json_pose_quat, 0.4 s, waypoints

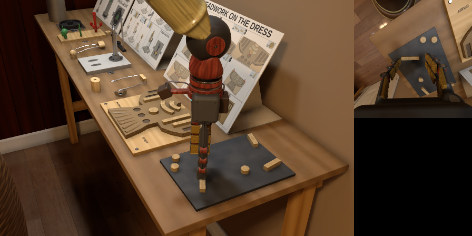R 510 -284 68, 0 2 -100, 75 66 2, 76. Camera -22 -696 579, 63 58 -52, 67 -74 0
{"arm": {"position": [0.510, -0.284, 0.068], "rotation": [0.003, -0.411, -0.912, -0.011], "gripper": 0.076}}

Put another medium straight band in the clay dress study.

{"arm": {"position": [0.505, -0.290, 0.053], "rotation": [0.005, -0.419, -0.908, -0.004]}}
